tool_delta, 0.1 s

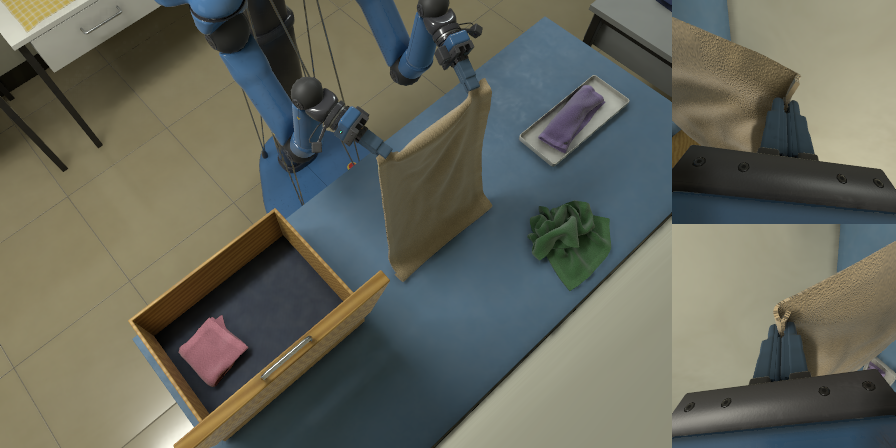R 34 1123 719, 78 33 -53, -22 94 26, 5. L 252 1122 899, 38 33 -86, 22 -94 -27, 4. Base. Camera 2425, -6 90 43, 100 7 0

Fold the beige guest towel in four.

R500500500500500500499 L500500500500500500496 B500500500
